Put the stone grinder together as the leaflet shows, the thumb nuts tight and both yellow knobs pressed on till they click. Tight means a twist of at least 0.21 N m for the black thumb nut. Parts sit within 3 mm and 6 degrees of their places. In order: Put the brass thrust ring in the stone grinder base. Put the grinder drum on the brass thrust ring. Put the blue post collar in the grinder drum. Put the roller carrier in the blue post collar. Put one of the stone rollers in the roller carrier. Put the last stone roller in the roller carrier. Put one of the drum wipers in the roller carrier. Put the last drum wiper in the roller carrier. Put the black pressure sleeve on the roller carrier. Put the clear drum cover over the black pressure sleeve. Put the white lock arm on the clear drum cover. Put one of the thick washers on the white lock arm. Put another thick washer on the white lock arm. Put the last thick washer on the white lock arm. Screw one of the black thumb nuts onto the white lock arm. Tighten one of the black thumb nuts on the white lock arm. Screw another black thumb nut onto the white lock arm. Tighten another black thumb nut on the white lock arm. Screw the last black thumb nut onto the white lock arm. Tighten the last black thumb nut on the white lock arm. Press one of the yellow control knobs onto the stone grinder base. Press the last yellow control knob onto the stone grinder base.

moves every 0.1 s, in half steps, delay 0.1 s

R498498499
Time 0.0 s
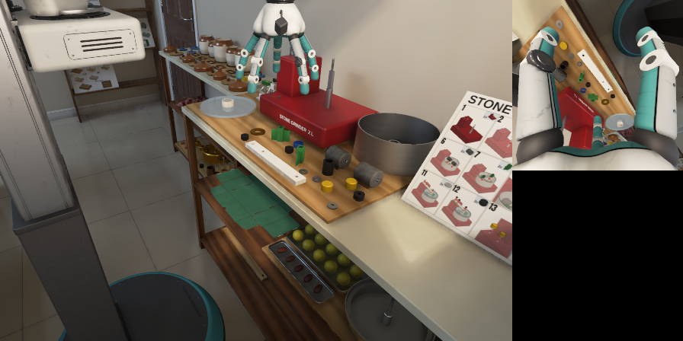C531 R513548431500600500443500582158t500410647i585472647m553573647r447573647l415472647e445410430

Rt500508503i496502502m498497502r503497502l504502502
Rt500537510i482508507m488484507r512485507l518508507
Rt500569507i461516510m475467510r526467510l538517510
Rt500589489i451520507m468457507r533459507l548521507
Rt500575476i455517502m471461502r530462502l544519502
Rt500543479i473510499m483476499r518477499l527512499
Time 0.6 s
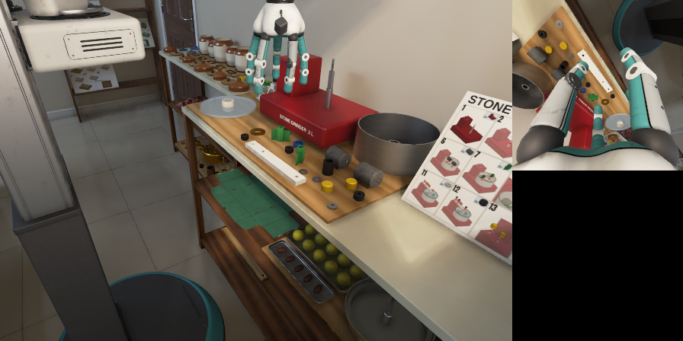C531 R513548431500600500443500582071t500478655i553486657m532545657r469545657l447487657e445410430

Ri492503499m495493499r505494499l508504499
Rt500506496i498501499m499498499r501498499l503501499
Rt500496502i491502491m495493491r505492491l510501491
Rt500487508i493499474m497495475r502493474l508497475
Rt500481512i500496458m501501458r500496459l501494458
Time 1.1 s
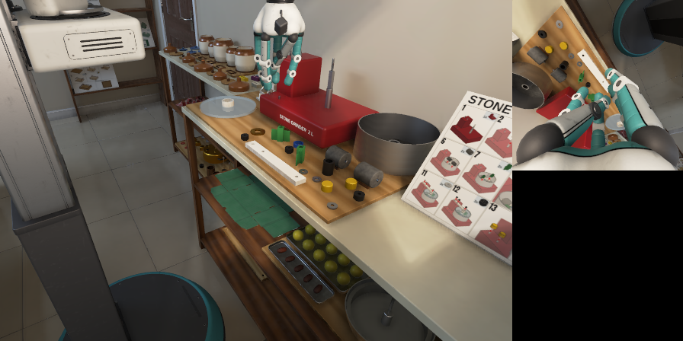C531 R513548431500600500443500582032t500523633i525496654m514520654r487522654l475498654e445410430

Rt500480512i505495466m503505465r495506463l495494465
Rt500489507i508496482m502506477l492496478
Rt500493504r497505494l494498493
Rt500497501i504499497m502503497r498503497l496498497
Ri502499496r499501498l498499499
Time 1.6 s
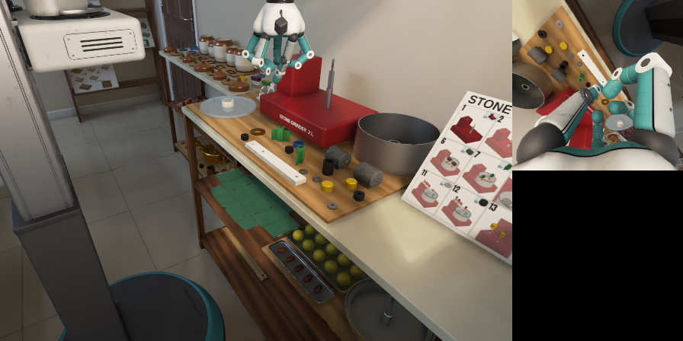C531 R513548431500600500443500582020t500503645i524492612m514520610r485521610l476493609e445410430

Rm501501499 B501497500
B503489499
R501500498 B506479498
B508468498
B511458497
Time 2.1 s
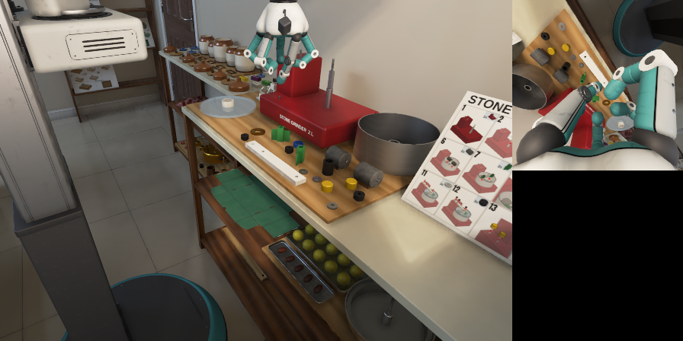C531 R516548429500600500443500582020t500500647i526491608m516522608r484522608l474492608e448410427

B513450496
B515444496
B516439496
B516436495
B516435495
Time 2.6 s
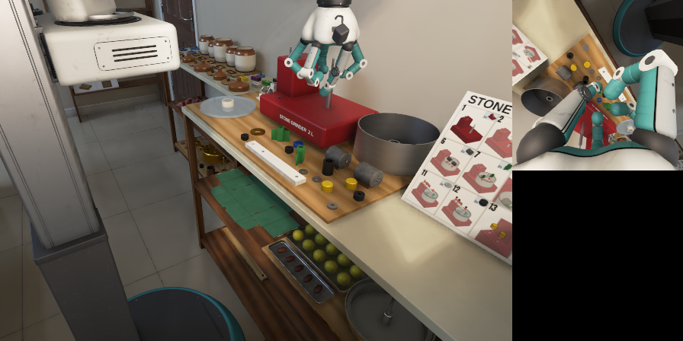C531 R538548408500600500444500583020t500500647i526491608m516522608r484522608l474492608e470410408

B517435495
B516438495
B515443496
B513449497
B511457497
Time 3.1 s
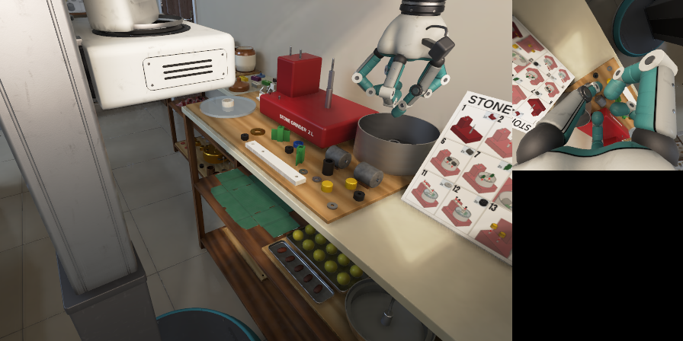C531 R565548382500600500446500584020t500500647i526491608m516522608r484522608l474492608e496410384

B509466497
B507476498
B504486499
hold
hold
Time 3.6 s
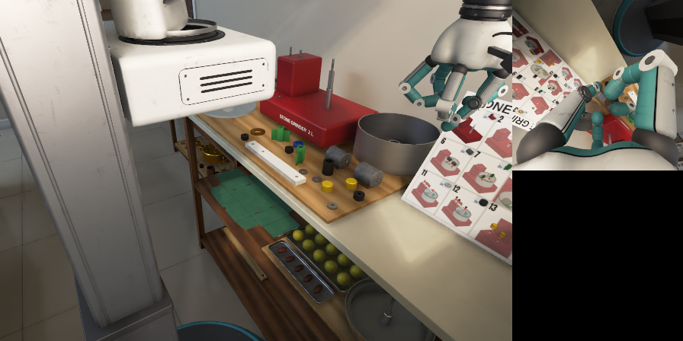C531 R577548370500600500446500584020t500500647i526491608m516522608r484522608l474492608e508410372

hold
hold
hold
Rt500487504i494502502r504495502l506502502
R498498499
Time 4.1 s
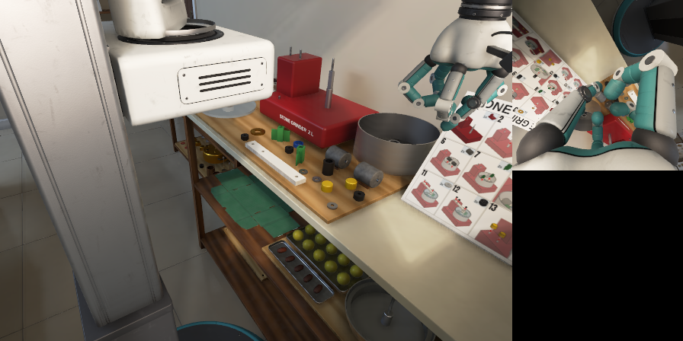C531 R577548370500600500446500584020t500500647i526491608m516522608r484522608l474492608e509410372

Rt500486504i494502502r504495502l504501503
Rt500486503i494502502r503495502l500500504
Rt500486502i496502503r502497503l499500505
Rt500486502i498501504r501498504l499500505
Rt500486501i500500504r500500504l499500505
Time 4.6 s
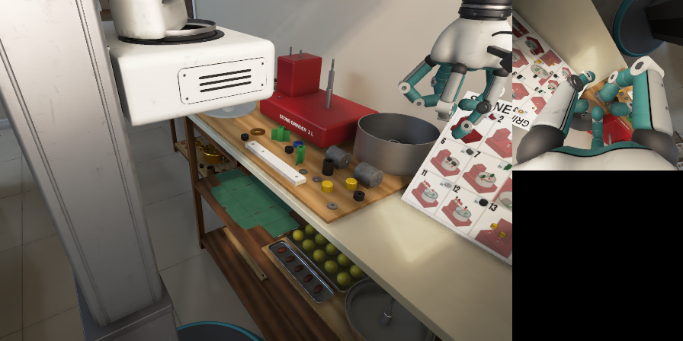C531 R577548370500600500446500584029t500478652i517494612m516522608r489515612l479493614e509410372

Rt500486500i501500505r500501505l498499505
Rt500486500i501500505r500501505l498499505
Rt500486499i501500505r499501505l498499505
Rt500487498i501499505r499501505l498499505
Rt500487497i502499505r499501505l498499505
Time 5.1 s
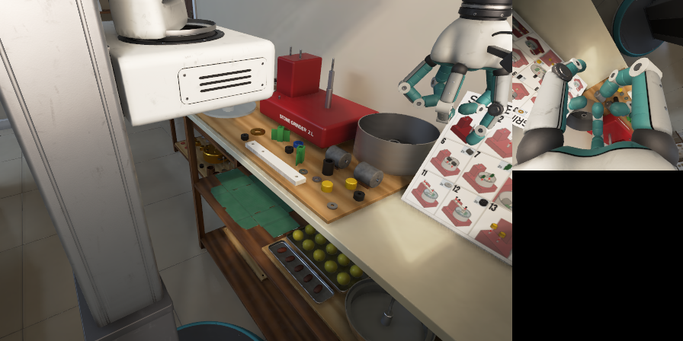C531 R577548370500600500446500584044t500455653i518494620m516522608r489516620l476492622e509410372

Rt500491497i502499505r499502505l497499505
Rt500498498i502499505r499502505l497499505
R498498499t500503498i502499505r498502505l497499504
Rt500506498i503499505r498502505l497499504
Rt500506498i503499505r498502505l497499504
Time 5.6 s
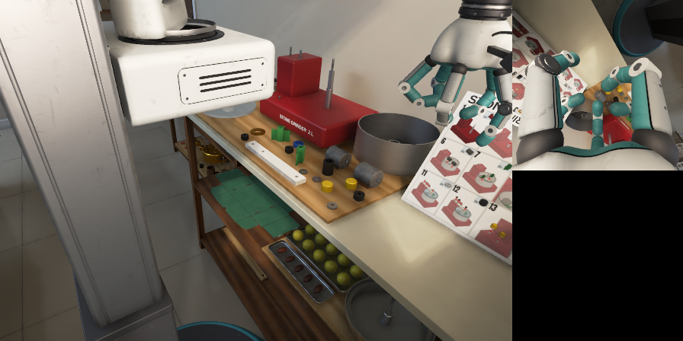C531 R577548370500600500446500584053t500445649i521493628m516522608r487518628l472491630e509410372

R498498499i503499504r498503504l497499504
Ri503499504r498503504l497499504
Rt500500499i503499504r498503504l497499504
R492502508i503499504r498503504l496499504
R483506528499496498500i503499504r498503504l496499504
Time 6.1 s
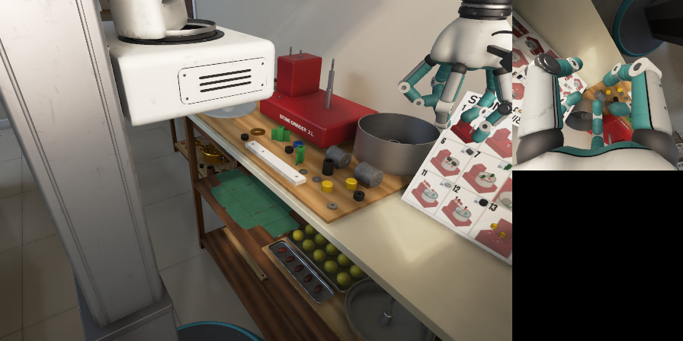C531 R577548370500600500446500584053t500451647i526491635m516522608r484522635l467489636e508410372

R473514551498494494500i504499504r498503504l496499504
R460520573498492492500i504499504r498503504l496499503
R454524586498492492500i504499504r498503504l496499503
R451524591498490492500i504499504r498503503l496499503
R451526593498490492500i504499503r498503503l496499503
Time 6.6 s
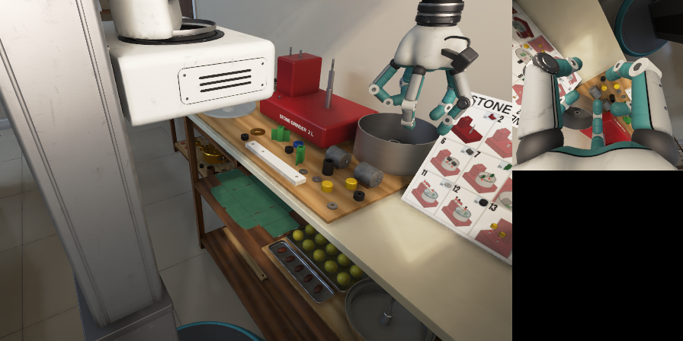C531 R569552385505600498442504581057t500451646i532490641m516522608r480527641l461487642e505408377

R451526593498490492500i504499503r497504503l496499503
R451526591500490492500i505499503r497504503l495498503
R451526591500490492500r498503503
R451526593500490494500i502499501
R451526593500490494500
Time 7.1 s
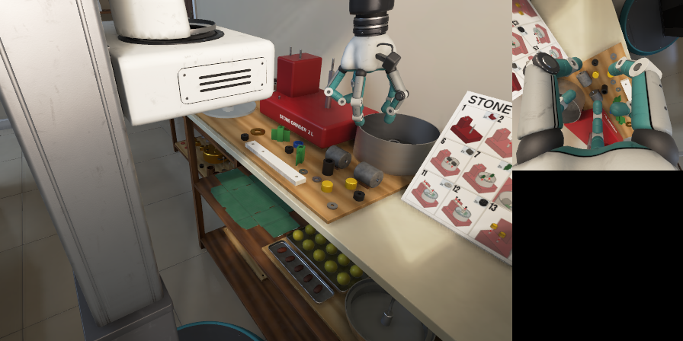C531 R556559410513599496435511575061t500451646i538488646m516522608r476532646l454485647e503409389

R451528591500490492500
R451528591500490492500
R451526593502490493500
R453526590502490493500
R452526588500490492500
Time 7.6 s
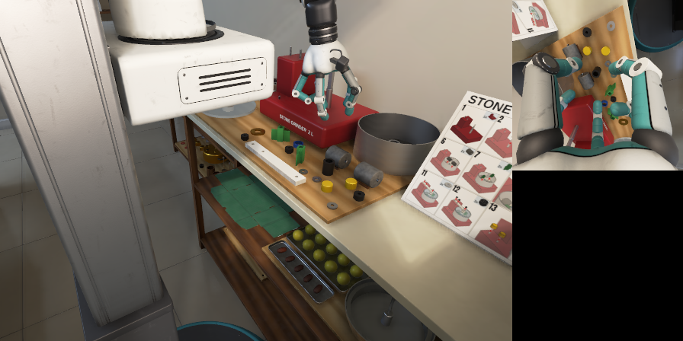C531 R543567436520598496430517569062t500451646i539487646m516522608r476533647l453485647e501413405

R453526590500490492500
R453526590502490491500
R453526590502490493500
R453526590502490493500
R453526590502490491500
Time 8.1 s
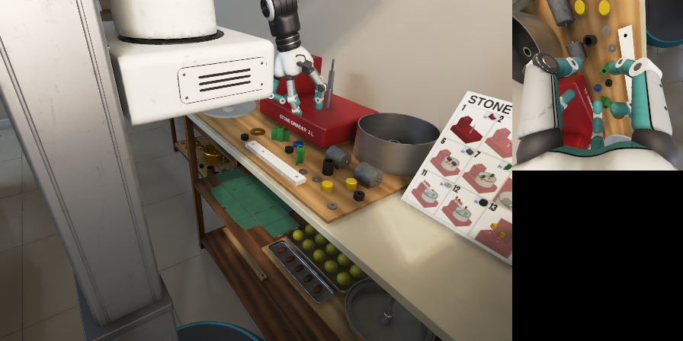C531 R530574461528596498425523562062t500451646i539487646m516522608r476533647l453485647e495422423

R453526590502490491500
R453524590502490491500
R453524590502490491500
R453526590502490493500
R452526588502490493500
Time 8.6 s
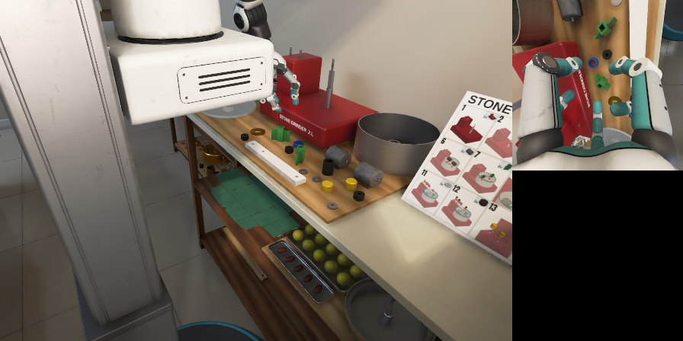C531 R518582487536593501422530555062t500451646i539487646m516522608r476533647l453485647e486433439

R454524586502490493500
R458520578502492493500
R465518566502492493500
R472514549501494496500
R480508533501496498500
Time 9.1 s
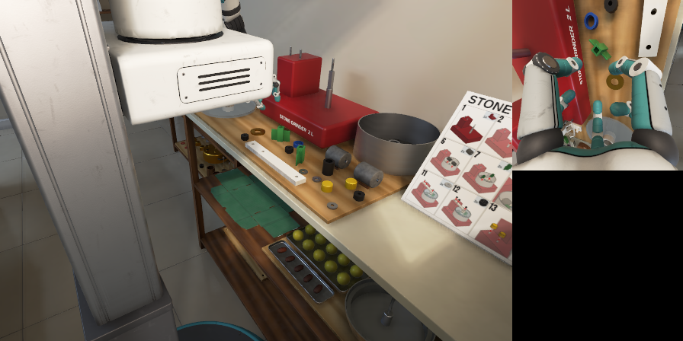C531 R506588509542591505420535549062t500451646i539487646m516522608r476533647l453485647e477446449

R490502517
R495500505502498499500
hold
R499498496
hold
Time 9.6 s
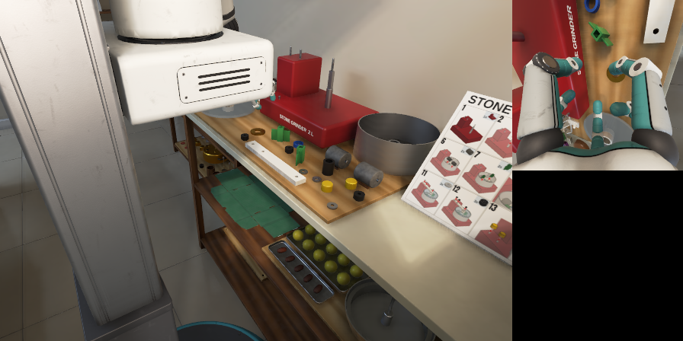C531 R503590514543590506419535547062t500451646i539487646m516522608r476533647l453485647e475450451

hold
hold
R501496496
R503496495
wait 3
R499502498
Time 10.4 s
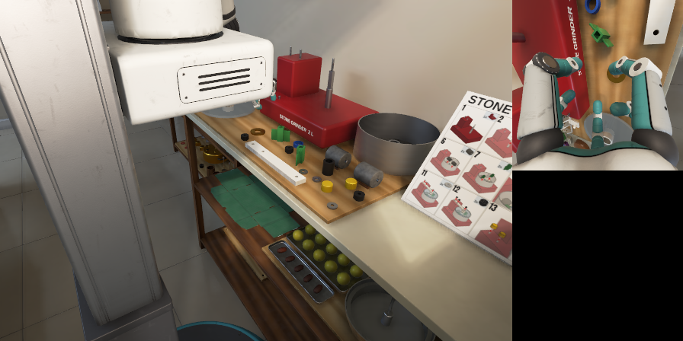C531 R504590514543590506419535547062t500451646i539487646m516522608r476533647l453485647e475449451

R499516498e499522502
R499532496e499538502
R499544496e499548502
R499546498e497550505
R499542496e499546502
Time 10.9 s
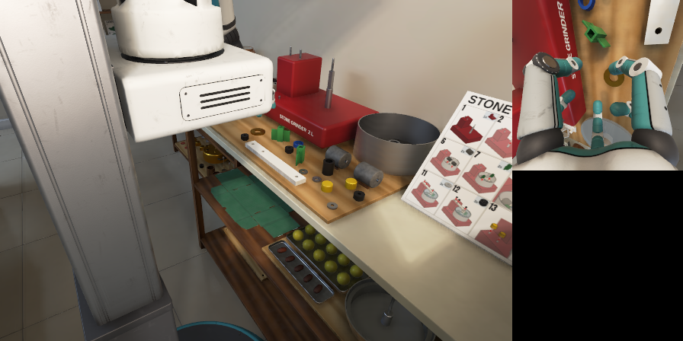C531 R504598514543590506419535547062t500451646i539487646m516522608r476533647l453485647e475456452

R499528496e498536499
R499510496e497520497
hold
hold
hold
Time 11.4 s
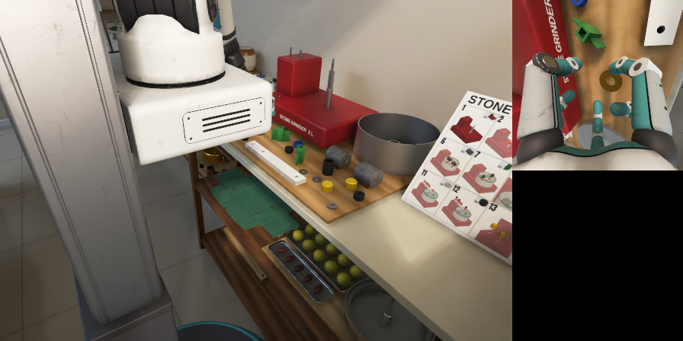C531 R504603514543590506419535547062t500451646i539487646m516522608r476533647l453485647e475463451

R499500498
hold
hold
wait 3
R500516508
R501534518
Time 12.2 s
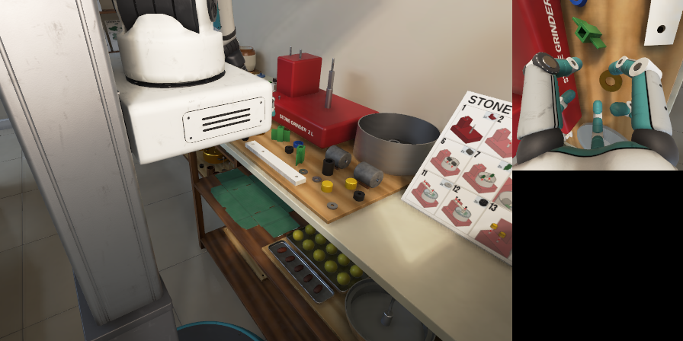C531 R504604514543590507419535547062t500451646i539487646m516522608r476533647l453485647e475463451

R502546514500502500500
R500544506
R499536498
R499522496
R499510496
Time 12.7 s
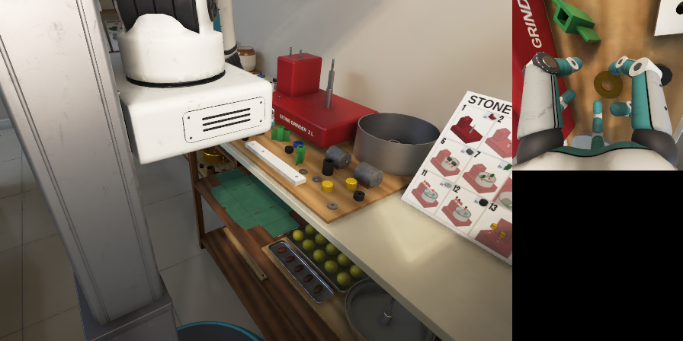C531 R504615517543590506420535548062t500451646i539487646m516522608r476533647l453485647e475473456

hold
R499498498
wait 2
Ri492503501r506492500
Ri493502502r504494502
Ri493502502r504494502
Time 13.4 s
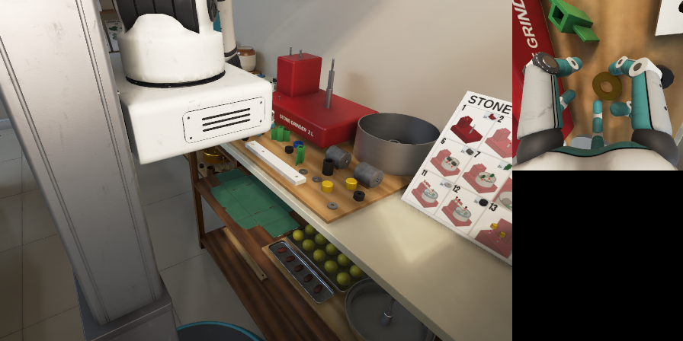C531 R504616517543590506420535548061t500451646i537488647m516522608r477531647l453485647e475474456

Ri493502501r504494501
Ri492503500r506492499
Ri491503499r506491498
Ri491503499r507491498
Ri491504498r507492498
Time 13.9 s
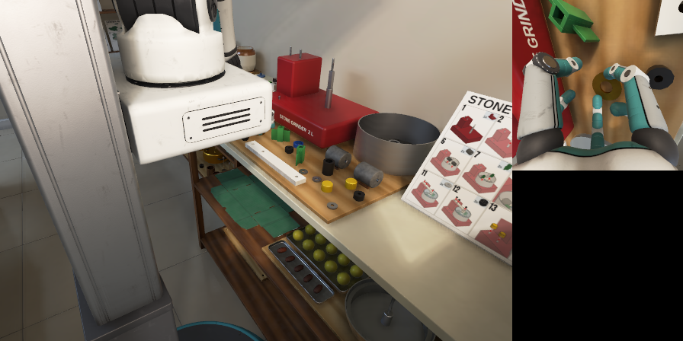C531 R504616517543590506420535548053t500451646i527490649m516522608r483522649l453485647e475474456

Ri490506497r509492497
hold
hold
R503480497
R510460497
R524436497
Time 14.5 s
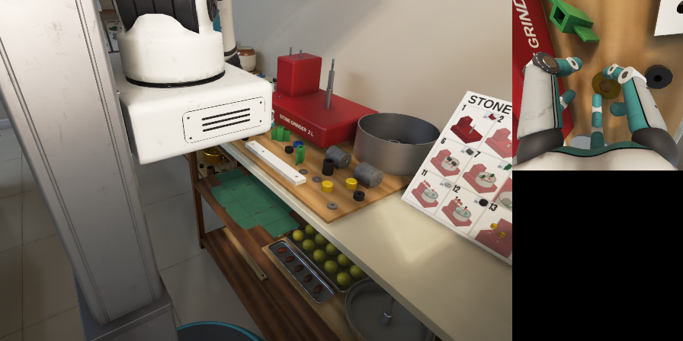C531 R504614517543590506420535548053t500451646i527490650m516522608r483521650l453485647e475473456

R539422497
R551414498
R558414498
R562414497
R562414499
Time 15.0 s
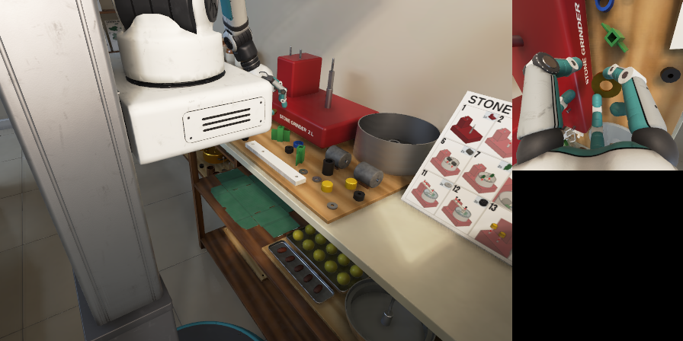C531 R515595517543590506420535548053t500451646i527490650m516522608r483521650l453485647e481459449

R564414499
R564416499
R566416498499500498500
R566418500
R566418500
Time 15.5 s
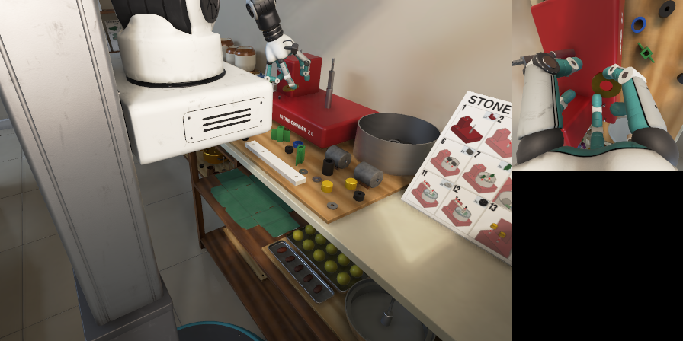C531 R533572518543590506420535548053t500451646i527490650m516522608r483521650l453485647e488448439

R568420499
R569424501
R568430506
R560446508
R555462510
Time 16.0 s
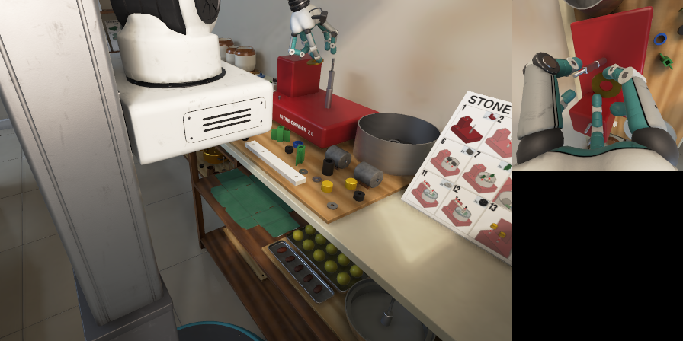C531 R551552519543590506420535548052t500451646i526491650m516522608r484520650l453485647e494443433

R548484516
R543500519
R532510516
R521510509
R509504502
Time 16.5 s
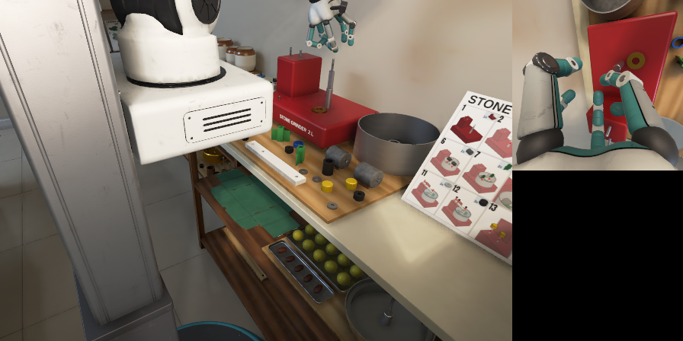C531 R564549524543590506420536548045t500451646i517496647m516522608r492514646l453485647e500448436

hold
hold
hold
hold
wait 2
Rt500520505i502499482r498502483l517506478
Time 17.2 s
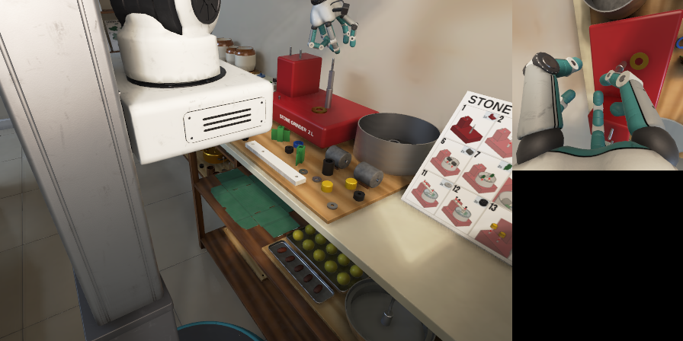C531 R565550525544590506420536548045t500451646i517496647m516522608r492514646l453485647e500449436

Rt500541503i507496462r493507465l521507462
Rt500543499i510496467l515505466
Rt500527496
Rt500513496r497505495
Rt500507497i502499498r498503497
